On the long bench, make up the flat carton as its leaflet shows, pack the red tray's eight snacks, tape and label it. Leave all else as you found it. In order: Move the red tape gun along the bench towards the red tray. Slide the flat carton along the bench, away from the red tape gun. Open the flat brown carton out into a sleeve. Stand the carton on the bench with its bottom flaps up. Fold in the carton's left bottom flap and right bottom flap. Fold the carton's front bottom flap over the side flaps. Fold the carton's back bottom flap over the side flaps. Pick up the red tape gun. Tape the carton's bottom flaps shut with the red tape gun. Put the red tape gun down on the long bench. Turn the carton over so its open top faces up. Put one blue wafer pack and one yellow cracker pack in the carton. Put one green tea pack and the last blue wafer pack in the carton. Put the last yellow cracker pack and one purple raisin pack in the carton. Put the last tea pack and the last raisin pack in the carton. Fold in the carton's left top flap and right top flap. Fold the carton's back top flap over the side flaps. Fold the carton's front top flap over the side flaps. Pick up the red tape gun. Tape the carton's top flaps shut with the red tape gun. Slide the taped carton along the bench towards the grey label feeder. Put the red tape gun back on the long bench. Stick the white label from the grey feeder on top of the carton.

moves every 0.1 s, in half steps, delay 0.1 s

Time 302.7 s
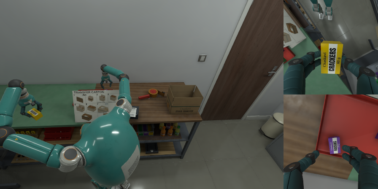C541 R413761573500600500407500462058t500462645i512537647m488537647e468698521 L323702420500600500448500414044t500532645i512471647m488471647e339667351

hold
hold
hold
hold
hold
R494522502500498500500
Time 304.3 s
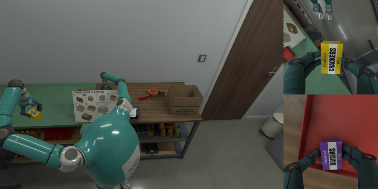C541 R409784574500600500409500458058t500462645i512537647m488537647e461711521 L323701419500600500449500414044t500532645i512471647m488471647e340667350

hold
Rt500504500i500496500m500496500
Rt500505500i500495500m500495500
Rt500505500i500495500m500495500
Rt500505500i500495500m500495500
Rt500505500i500495500m500495500
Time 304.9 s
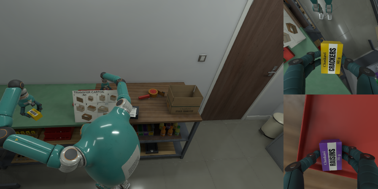C541 R409784573500600500409500458051t500465645i512533647m488533647e461711521 L323702419500600500449500414044t500532645i512471647m488471647e340667351

Rt500505500i500494500m500494500
Rt500505500i500494500m500494500
Rt500502499i500498499m500498499
Rt500507498i500496498m500496498
Rt500511497i500493498m500493498
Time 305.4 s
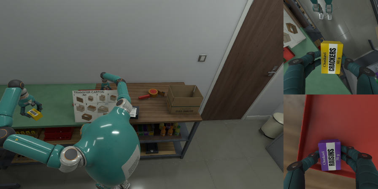C541 R409784573500600500409500458043t500468646i512528647m488529647e461711521 L323702419500600500449500414044t500532645i512471647m488471647e340667351

R500496500t500512497i500492498m500492498 L502502498
R500472500 L503514482500496500500
R500442502 L506526464500492500500
R500414500500498500500i500491498m500491498e508454502 L509534450500490500500
R498398496500496500500e508446500 L507540446500488500500
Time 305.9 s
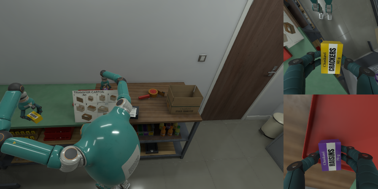C541 R409776574500600500410500457041t500470645i512528646m488528646e462708521 L324706414500600500452500412044t500532645i512471647m488471647e339669345

R494386492500492500500e506446500 L507538448500490500500
R493382490500488500500e500448498 L506536454500490498500
R491380487500486498500e492448494 L506528464500492498500
R489376485500486500500 L503520472498494500500
R489380483500484500500 L503514484
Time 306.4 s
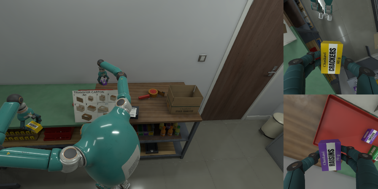C541 R407743571500600500414500449041t500470645i512528646m488528646e463693521 L326715402500600500460500408044t500532645i512471647m488471647e338672330

R485382479500484500500
R470394458500482498500 L500498500
R455412438500482498500
R440440417500482500500
R435466404498482500500e482480491
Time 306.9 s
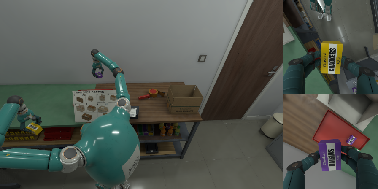C541 R399715559500600501423500436041t500470645i512528646m488528646e457681517 L326716401500600500461500408044t500532645i512471647m488471647e338673329

R431484400498484500500e476488491
R429486398500484500500e467492488 L500500500
R429486398500484500500e459490484
R429490398498484500500e453484477
R429492398498484500500e449480473
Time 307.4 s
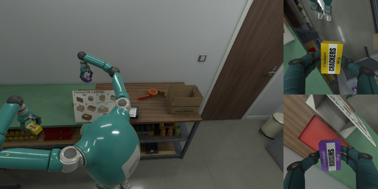C541 R379710531500600501435500424041t500470645i512528646m488528646e449677514 L326716401500600500461499408044t500532645i512471647m488471647e338673329

R429488400498484500500e444480467
R429490398498484500500
R429486398500484500500
R431488400500484500500
R435490404498486502500
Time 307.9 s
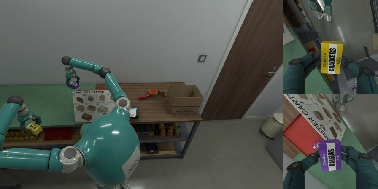C541 R360707503500600500447501415041t500470645i512528646m488528646e432673504 L326716401500600499461499408044t500532645i512471647m488471647e338673329

R441490413498486502500
R444490423500488500500e445488439
R452492431500490500500e453488441
R459494442500490502500e461492448 Lt500490498i500510497m500510497
R467494452500492502500e468496454
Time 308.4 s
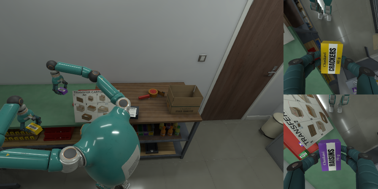C541 R344704481500600500458500409041t500470645i512528646m488528646e416671488 L326716400500600499461499408044t500532645i512471647m488471647e338673329

R476496465500494500500e474498461
R487500481
hold
R500500500
Li500508499
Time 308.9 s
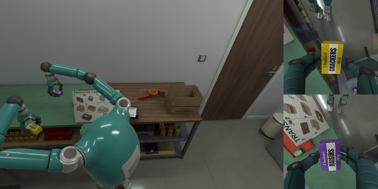C541 R340704474500600500461500408041t500470645i512528646m488528646e410670480 L326716401500600500461500408044t500533646i512472646m488472646e338673329

hold
B497497495
B492493488
B486487479
B480482471
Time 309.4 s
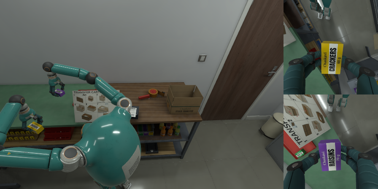C541 R344704477500600500459500409041t500470645i512528646m488528646e413670481 L329716404500600500459500409044t500533646i512471646m488472646e339673331

B475478464
B471474458
B468471452
R502498500 B464469448
B462468445
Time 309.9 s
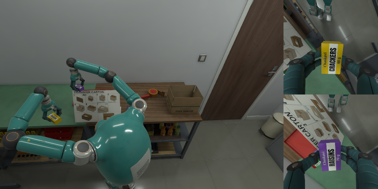C541 R381704496500600500445500417041t500470645i512528646m488528646e447670488 L354716426500600499445500417044t500533646i512471646m488472646e351673350

B461467443
L500498498502500500500 B461467443
B462467445
L499500498 B464469447
B466471451
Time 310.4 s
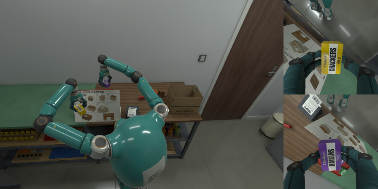C541 R434704511500600500428500430041t500470645i512528646m488528646e496670489 L393716448500600500428500430044t500532646i512471646m488472646e373673375

Lm500508499 B470474456
B474477462
B479481469
B484486476
B490491485
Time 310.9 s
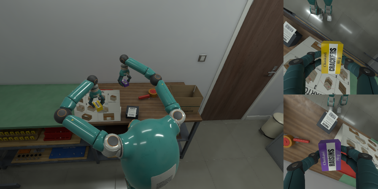C541 R473703514500600500419500442041t500470645i512528646m488528646e533670483 L423716458500600500419500442044t500532646i512471646m488471646e393673390

B496496493
B500498497
B501495495
B500491490
B500486485
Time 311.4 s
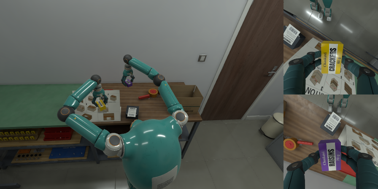C541 R479704515500600500417500444041t500470645i512528646m488528646e541670481 L427716461500600500417500444044t500532646i512471646m488471646e397673394

B500482481
B500479477
B499476473
B499472470
B500470467
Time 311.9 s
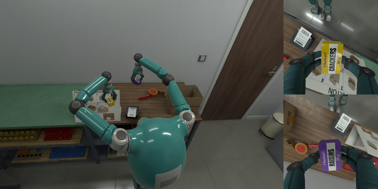C541 R501704523500600500412500452041t500470645i512528646m488528646e558670484 L445716474500600500412500452044t500532646i512471646m488471646e408673408

B500468464
B499466462
B499464461
B500463460
B500463459
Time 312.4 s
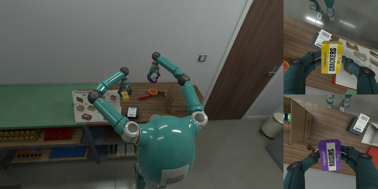C541 R539704532500600500406500465041t500470645i512528646m488528646e589670485 L476716491500600500406500465044t500532646i512471646m488471646e429673431

B499463459
B499463459
B499464460
B499466462
B500467464
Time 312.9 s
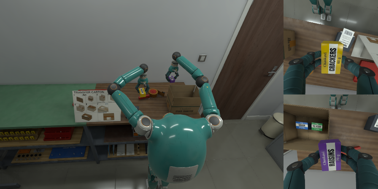C541 R582704535500600500402500480041t500470645i512528646m488528646e623670481 L513716505500600500402500480044t500532646i512471646m488471646e457673452

B500469466
B500472469
B500475473
B500479477
B500482480
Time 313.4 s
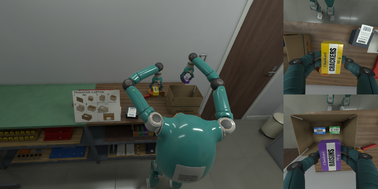C541 R614704533500600500400500492041t500470645i512528646m488528646e650670474 L543716511500600500400500492044t500532646i512471646m488471646e482673467

B500486484
B500490488
B500494493
hold
hold
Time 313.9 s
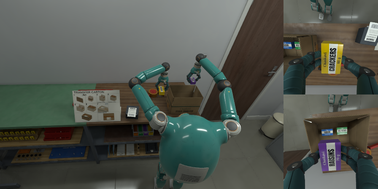C541 R627704531500600500400500497041t500470645i512528646m488528646e661670470 L554716512500600500400500497044t500532646i512471646m488471646e493673472

hold
hold
hold
R504518509
R505536516
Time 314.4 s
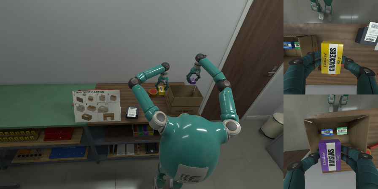C541 R626704531500600500400500497041t500470645i512528646m488528646e661670470 L554716512500600500400500497044t500532646i512471646m488471646e493673472

R506544519500498500500
R506540519
R505534516
R504528514
R502516508
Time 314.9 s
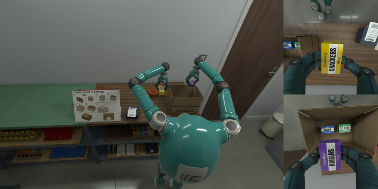C541 R628715536500600500400500496041t500470645i512528646m488528646e661676472 L554716513500600500400500497044t500532646i512471646m488471646e493673472

hold
hold
hold
R499522502500498500500
R500548504500496500500
R504570509500496500500
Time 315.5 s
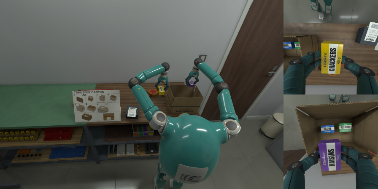C541 R628718537500600500400500495041t500470645i512528646m488528646e661678473 L553716512500600500400500497044t500532646i512471646m488471646e493673472

R509582514
R512594516500498500500e512544507
R512600516e508544506
R510602512
R507606508
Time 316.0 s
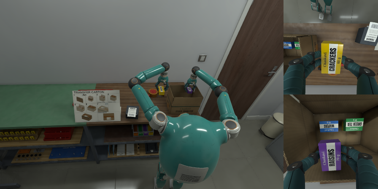C541 R630741541500600500400500492041t500470645i512528646m488528646e665690475 L554716512500600500400500497044t500532646i512471646m488471646e493673472

R502600505
R500598500
R500588500
R500578500
R500564500
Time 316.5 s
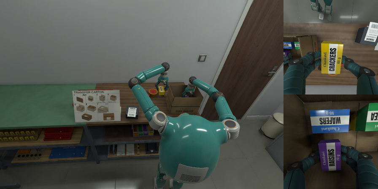C541 R631769542500600500400500492041t500470645i512528646m488528646e665705476 L554716512500600500400500497044t500532646i512471646m488471646e493673472

R500552500e496522500
R498538499e496514500
R500526500e496512498
R500512500
R501506498500502500500
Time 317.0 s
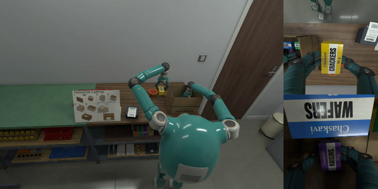C541 R631783542500600500400500492041t500470645i512528646m488528646e663712476 L554716513500600500400500497044t500532646i512471646m488471646e493673472

R500500500
hold
Rt500508498i500494499m500494499
Rt500503500i500498500m500498500
Rt500499500i500501500m500501500
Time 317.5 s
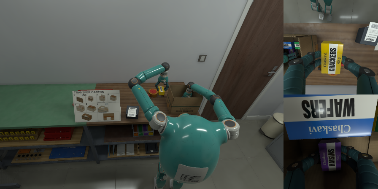C541 R631783542500600500400500493041t500470645i512528646m488528646e663712475 L554716512500600500400500497044t500532646i512471646m488471646e493673472

Rt500498500i500502500m500502500
Rt500497500i500503500m500503500
Rt500496500i500504500m500504500
Rt500494500i500505500m500504500
Rt500494500
Rt500495500m500502500
